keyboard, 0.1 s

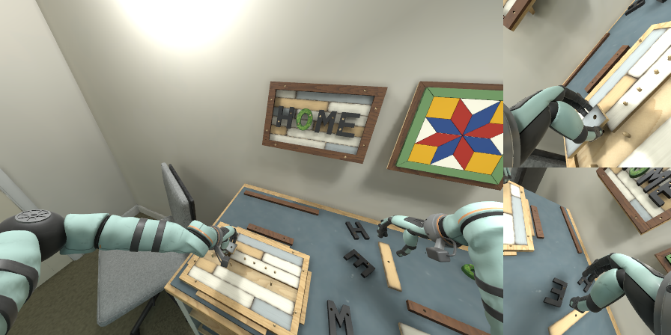R 371 415 275, 0 100 0, -17 0 99, 41, tips 13 12 105, 18 66 106, 3 67 105. L -76 554 357, 3 100 5, -44 6 -89, 29, tips 13 -18 104, 18 -60 105, 3 -60 105. Base. Head 0 27. Camera 621, 0 54 84, 100 0 0

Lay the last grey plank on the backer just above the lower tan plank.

L> a4 f3 w2 x15
